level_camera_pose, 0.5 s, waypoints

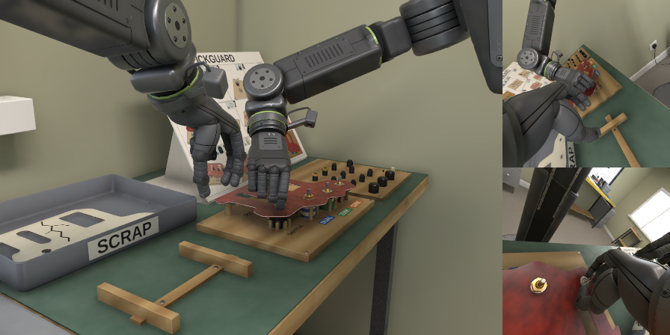R 42 243 652, 0 100 -8, 4 -8 -100, 9, tips 14 24 90, 15 55 92, 5 36 62, -8 34 55, -18 33 50. L -40 165 531, 0 100 0, -52 0 -85, 40, tips 13 -13 104, 20 -66 105, 6 -65 105, -8 -34 56, -18 -33 50. Base. Camera 273, 0 26 96, 100 -1 0
R511561413500600492504492400009t500500500i500500500m500500500r500500500l500500500 L490541383500600500448500415040t500500500i500500500m500500500r500500500l500500500 B500500500

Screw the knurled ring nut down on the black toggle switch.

R511560414496600494431493428002t500505499i500495499m500500498r500500498l501500498 L490541383500600500448500415039i500501500m500499500r499500500
